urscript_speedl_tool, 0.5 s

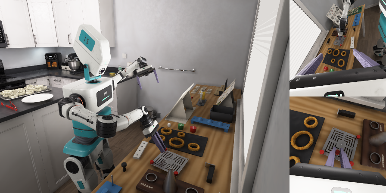R 106 632 898, 50 84 -21, -38 -1 -92, 19. L 33 338 1304, 22 59 -78, -93 37 1, 128. Base. Camera 1566, 0 32 95, 100 0 0

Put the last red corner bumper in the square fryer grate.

speedl(in_tool([0.185, -0.053, 0.121, 0.02, 0.00, -0.04]), a=5) # right
rq_move(255) # right
speedl(in_tool([0.000, 0.000, 0.000, 0.00, 0.00, 0.00]), a=5) # left
rq_move(0) # left
set_base([0.000, 0.000, 0.000])
